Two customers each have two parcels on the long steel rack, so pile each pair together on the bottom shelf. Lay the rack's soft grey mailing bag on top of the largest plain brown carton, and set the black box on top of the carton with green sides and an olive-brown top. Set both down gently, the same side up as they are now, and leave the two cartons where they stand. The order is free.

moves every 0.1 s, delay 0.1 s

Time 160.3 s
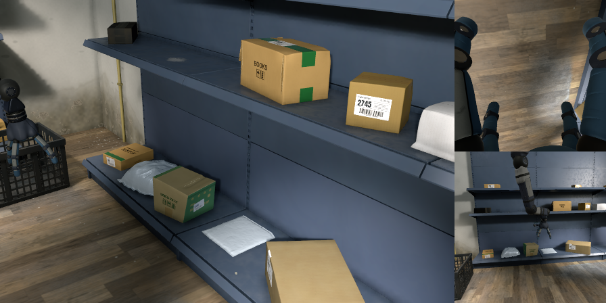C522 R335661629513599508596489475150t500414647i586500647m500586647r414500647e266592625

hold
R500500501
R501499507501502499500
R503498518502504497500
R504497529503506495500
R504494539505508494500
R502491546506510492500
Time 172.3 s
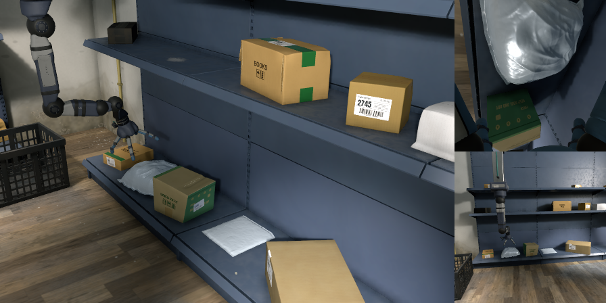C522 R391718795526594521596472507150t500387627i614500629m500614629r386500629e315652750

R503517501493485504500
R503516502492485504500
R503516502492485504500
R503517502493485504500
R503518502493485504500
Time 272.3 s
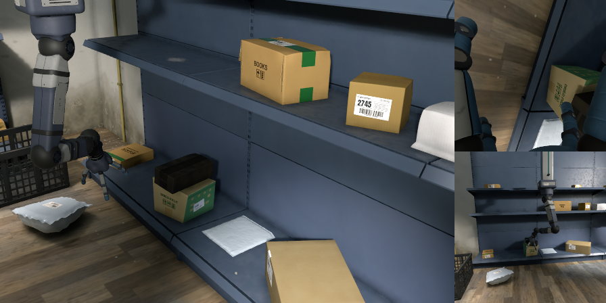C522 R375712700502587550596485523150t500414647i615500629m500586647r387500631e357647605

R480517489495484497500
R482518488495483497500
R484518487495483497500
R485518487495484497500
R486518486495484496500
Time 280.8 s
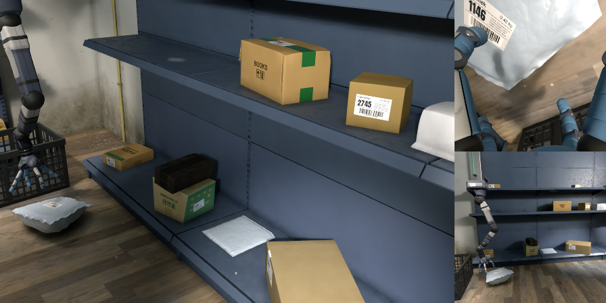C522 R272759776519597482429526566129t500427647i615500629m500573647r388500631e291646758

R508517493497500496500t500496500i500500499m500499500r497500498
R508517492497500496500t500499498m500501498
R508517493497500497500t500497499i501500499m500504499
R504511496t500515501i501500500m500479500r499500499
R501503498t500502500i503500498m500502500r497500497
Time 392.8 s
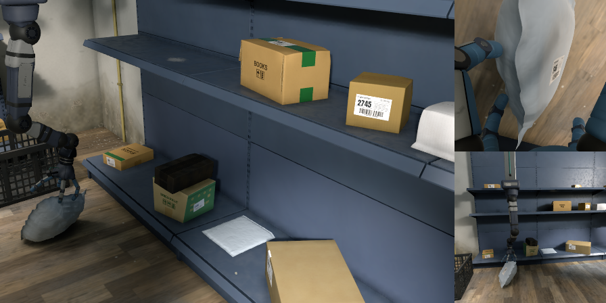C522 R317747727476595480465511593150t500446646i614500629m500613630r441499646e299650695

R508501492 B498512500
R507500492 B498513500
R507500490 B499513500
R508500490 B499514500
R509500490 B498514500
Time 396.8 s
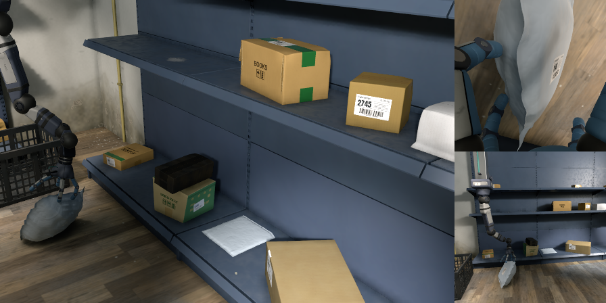C522 R315747728477595480465511593150t500446646i614500629m500613630r441499647e281651759

R507501492 B498513500
R506501492 B499512500
R507500492 B499511500
R507500493 B499511500
R506500493 B498510500
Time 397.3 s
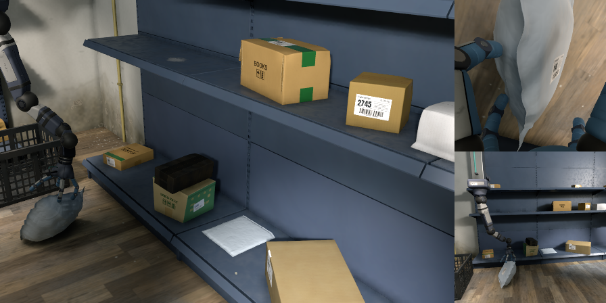C522 R316747729477595479465511593150t500446646i614500629m500613630r441499647e283650762

R505500494 B498510500
R505500493 B499509500
R505500494 B499509500
R505500495 B499508500
R503500495 B499508500
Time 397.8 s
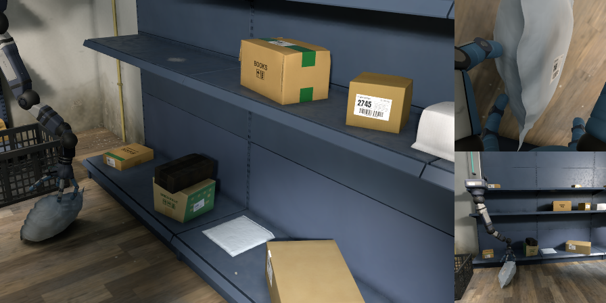C522 R315747729477595479465511593150t500446646i614500629m500613630r441500647e284648764

R503500495 B499507500
R504501496 B499506500
R503501496 B500505500
R502500497 B500505500
R502500498 B499505500
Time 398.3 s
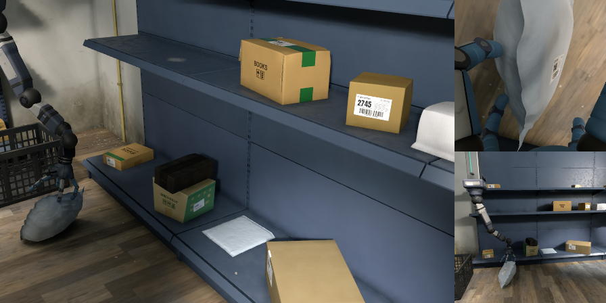C522 R315747729477595479465511593150t500446646i614500629m500613630r441500647e285647765

R501500498 B499504500
R501500498 B500503500
B500502500
R501501500 B500502500
hold
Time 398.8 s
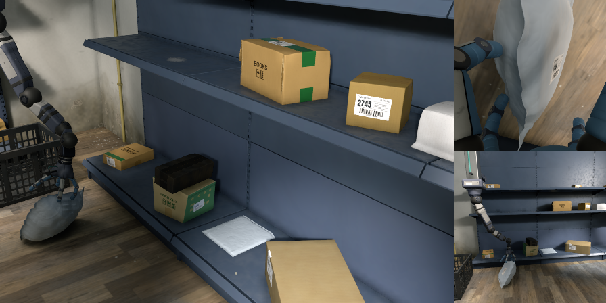C522 R315747729477595479465511593150t500446646i614500629m500613630r441500647e286646765

R499500499
R500500500
hold
hold
R496501505499500500500t500488501i476500514m500477513r481500500
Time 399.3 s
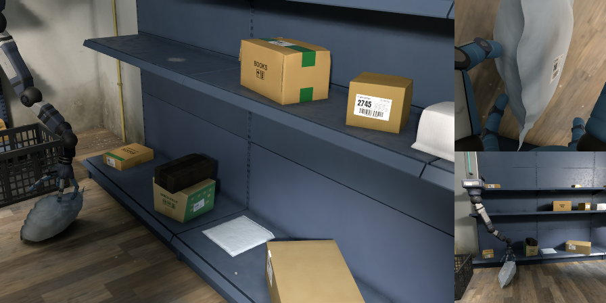C522 R315747729477595479465512593150t500446646i614500629m500613630r441500647e286646765

R493502509497501499500t500467500i466500518m500468517r474501499
R491502512497501499500t500464497i475500514m500475514r470501496
R491501512497501499500t500469493i490500506m500490506r477501494
R494500510497501499500t500487496m500499502r489500497
R495500510497501499500t500497499r497500500
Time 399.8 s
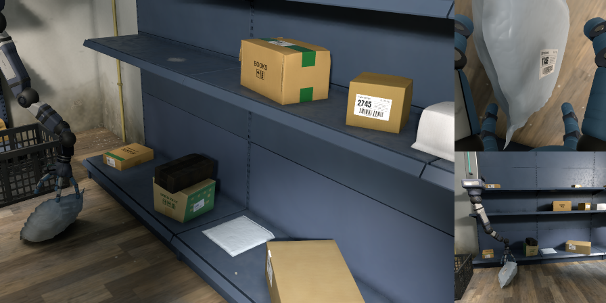C522 R312747733478594475466516593150t500407643i586500646m500585646r408500644e281648769

R494500510497501500500t500504503r503501503
R493500510497501500500t500506503r506501503
R492501509497500499500t500508504r508501504
R490501508498501498500t500508503r508501503
R489501507499501498500t500508503r507501502
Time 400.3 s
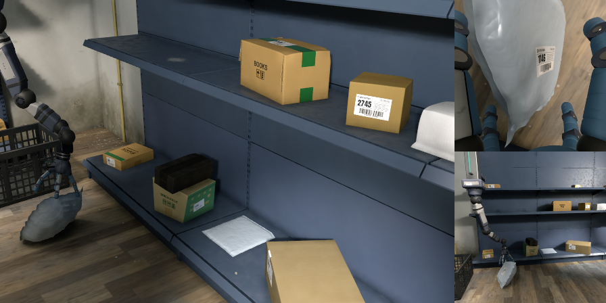C522 R309747738479593470468522592150t500406644i586500646m500586646r408500645e275650773

R490501506499501498500t500508502r506501501
R490501506499501498500t500508503r505500501
R489501506500501498500t500508502
R488501506500501498500t500507502
R489502506500501498500t500507502
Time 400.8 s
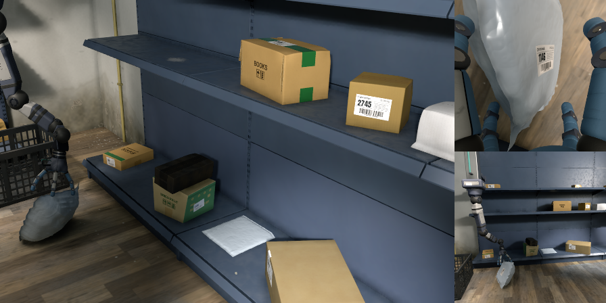C522 R305747741483593468470527592150t500412646i586500646m500586646r415500647e266652775

R489502507500501498500
R488502508500501498500t500506502r501501500
R487501508500501499500t500506502
R488501507500501499500t500506503
R492501505r500501501
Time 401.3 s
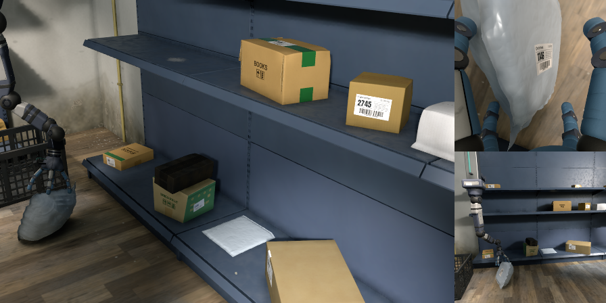C522 R300747745487593465473530591150t500414646i586500646m500586646r415500646e257652775

R495502502
Rt500507503
hold
hold
hold
hold
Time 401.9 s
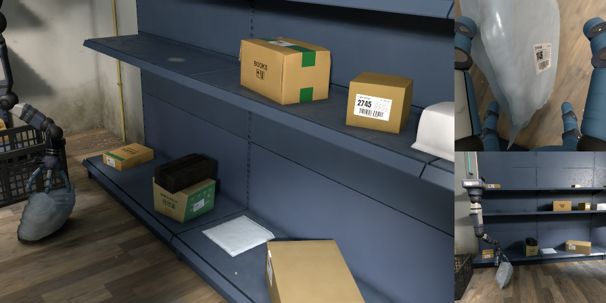C522 R299747745489593465473531591150t500413647i586500646m500586646r414500647e255652775

hold
Rt500508502
R496502501
R491503505500501500500
R485504510498501498500
R482503513497501497500
R482503513498501497500r502502500
R485503513498501497500
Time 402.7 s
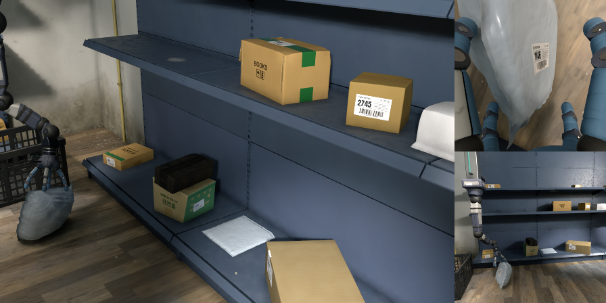C522 R294747749493591460476537590150t500414646i586500646m500586646r413499647e250652774

R485503513497501498500t500507503
R485503513497502498500
R485502513498502498500t500507503
R485502513498501498500r502503501
R485503512498501498500
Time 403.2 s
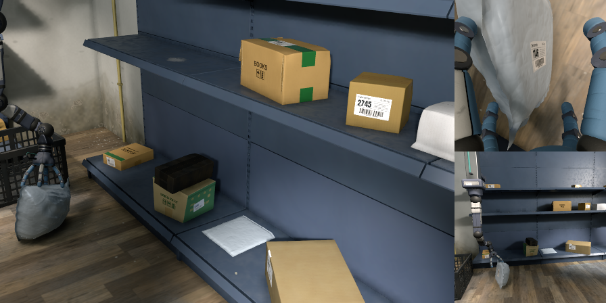C522 R288747756499588453480546587150t500414647i586500646m500586646r414499646e246652768

R485503511498502497500
R485503511499502497500
R485503510500501497500
R485503509500501497500r502504501
R489503506500501498500t500507502
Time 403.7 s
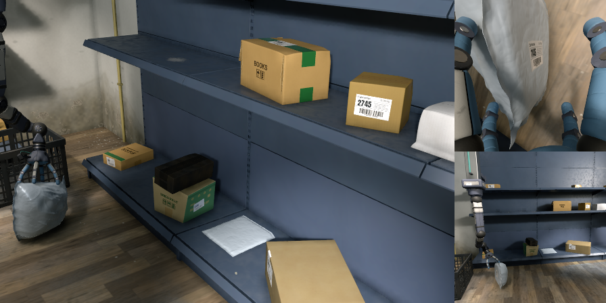C522 R281747761506585448486553584150t500414647i586500646m500586646r414499646e249651762

hold
hold
hold
hold
hold
Rr502502501
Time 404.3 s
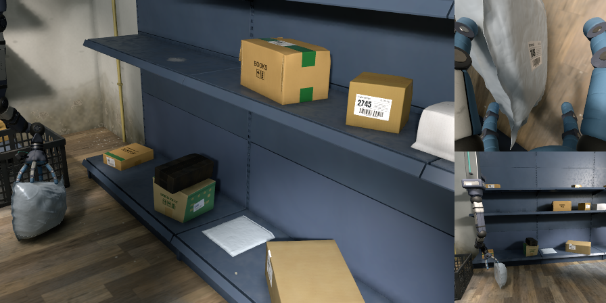C522 R280747762507584447488554583150t500415647i586500646m500586646r414500646e250651760

Rt500506502
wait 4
Rt500505502
hold
hold
Rt500506502
Rt500503500i493500501m500494501r504500500
Rt500506501i480500505m500492502r513500503
Rt500508502i480500505m500491502r513501504
Rt500511503i480500503m500492501r515501503
Rt500511503i486500501m500493501r513501503
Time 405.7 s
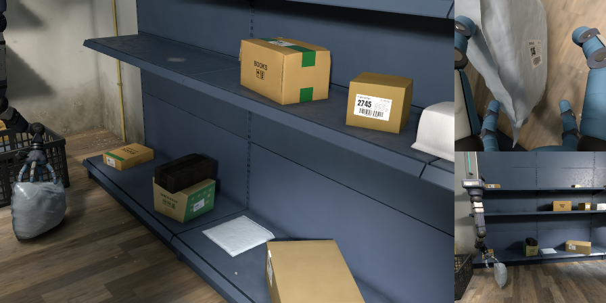C522 R280747762507584447488553584150t500413645i571500650m500579648r420499648e250651760

Rt500511503i490500500m500493500r511502502
Rt500511502i492500499m500493500r511502501
Rt500511502i493500499m500494500
Rt500511501i493500498m500494499r510502500
Rt500512500i494500498m500494499r510502500
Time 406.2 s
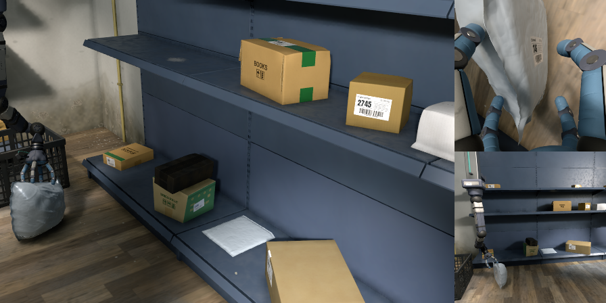C522 R280747762507585447488553584129t500423648i553500650m500568648r430498649e250651760

Rt500512500i494500498m500494499r510502500
Rt500513500i494500498m500495499r510502500
Rt500513499i496500498r510501499
Rr510501499
Rr510501499
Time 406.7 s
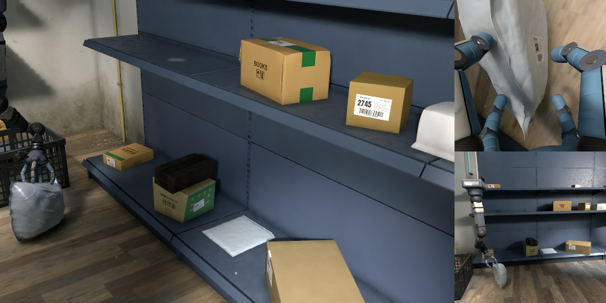C522 R280747762507585447488553584108t500435647i544500647m500560647r438499648e250651760

Rr509501499
hold
hold
Rr506500500
hold
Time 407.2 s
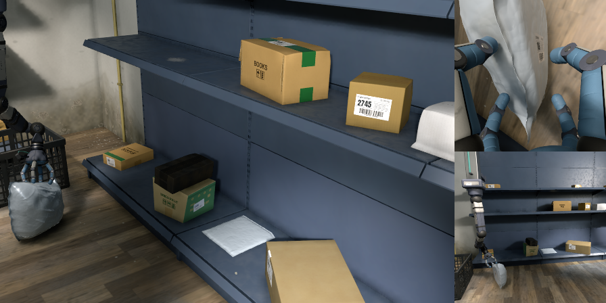C522 R280747762507585447488553584104t500439646i543500647m500559647r443500647e250651760

hold
hold
hold
hold
hold
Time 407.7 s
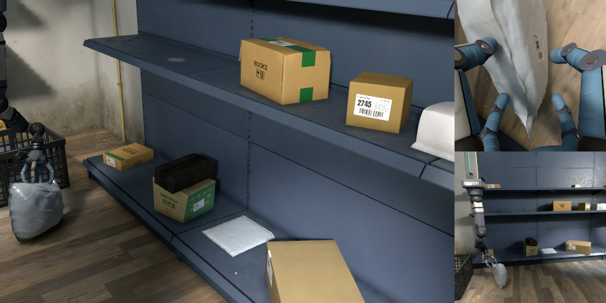C522 R280747762507585447488553584103t500440646i543500647m500559647r444499647e250651760

hold
hold
hold
hold
hold
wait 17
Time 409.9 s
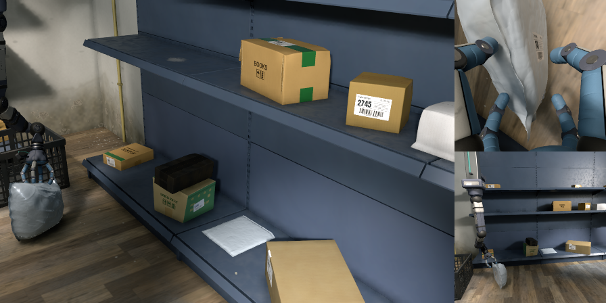C522 R280747762507585447488553584103t500440646i543500647m500559647r444499647e250651760

hold
hold
hold
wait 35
Rt500523501r515501500
hold
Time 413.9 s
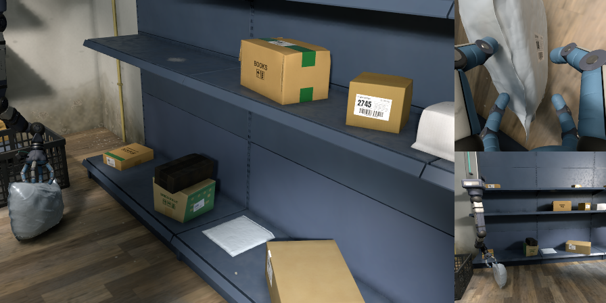C522 R280747762507585447488553584103t500440646i543500647m500559647r444499647e250651760

Rr515500500
Rt500510499r514499500
hold
hold
hold
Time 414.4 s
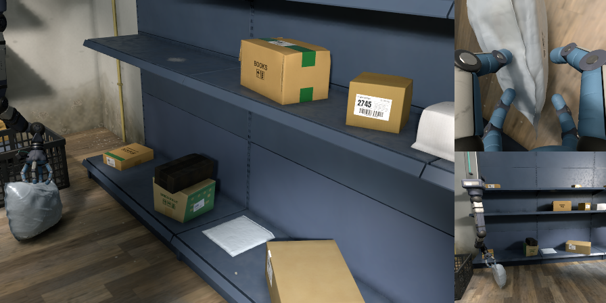C522 R280747762507585447488553584083t500460647i543500647m500559647r458500647e250651760

Rr506500499
hold
hold
R495503499499499500500
R493504500498498498500
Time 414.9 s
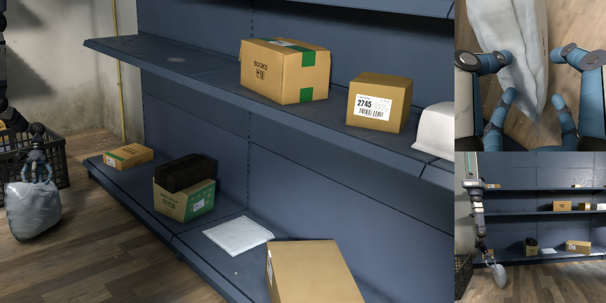C522 R280747762507585448488553584083t500460647i543500647m500559647r460500647e250651760

R492504500498498497500
R492504500498498497500
R492505500497498498500
R492505500497499498500
R492504501498499497500
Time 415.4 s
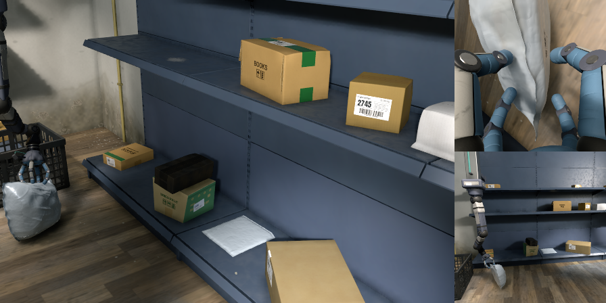C522 R277748764515581443488559580083t500460647i543500647m500559647r460500647e254651760

R492504500498498497500
R493505499497498498500
R493505500498498498500
R493504501498498498500
R493504499498498498500
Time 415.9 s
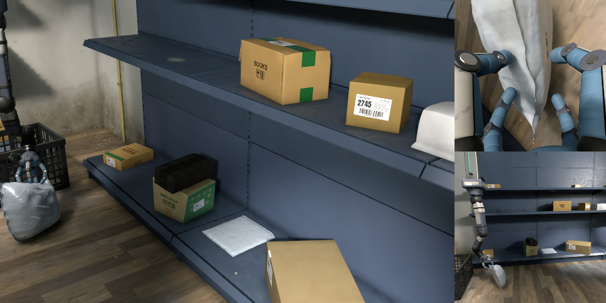C522 R273749765522576439490564576083t500460647i543500647m500559647r460500647e257652763

R496504499499499499500
R499503499500500500500
hold
hold
hold
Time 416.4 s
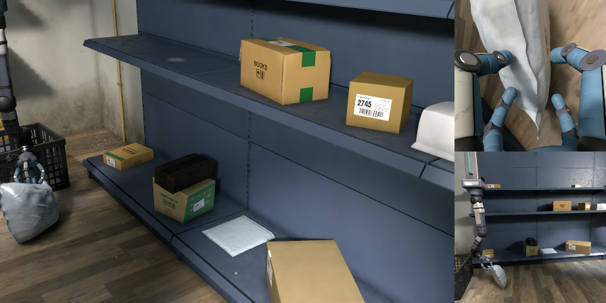C522 R271750766526574438490566574082t500460647i543500647m500559647r461500647e257652766

hold
hold
hold
hold
hold
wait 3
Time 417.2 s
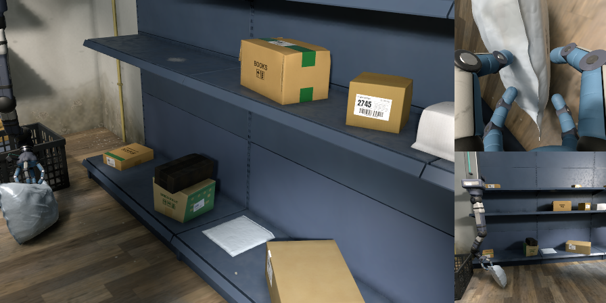C522 R271750765526574438490566574083t500460647i543500647m500559647r462500647e257652766

hold
hold
hold
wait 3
Rt500481500r485500501
Rt500475501r481500502
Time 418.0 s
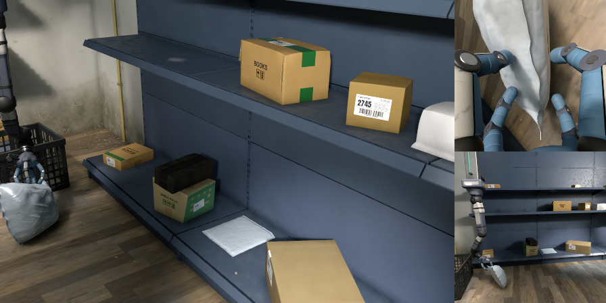C522 R271750765526574438490566574082t500461647i543500647m500559647r463500647e257652766

Rt500473499r481500501
Rt500470494r480502500
Rt500471492r480502498
Rt500478493r480502497
R500501499t500486496r480502496
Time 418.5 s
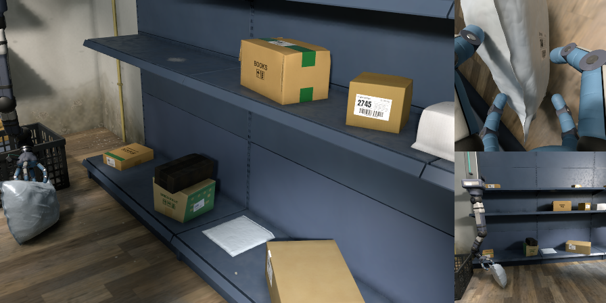C522 R271750765526574438490566574125t500418643i543500647m500559647r436498648e257652765

Rt500490497r481502494
Rt500491497r481502493
Rt500491496r482502492
Rt500491496r486501494
Rt500492495r490500495
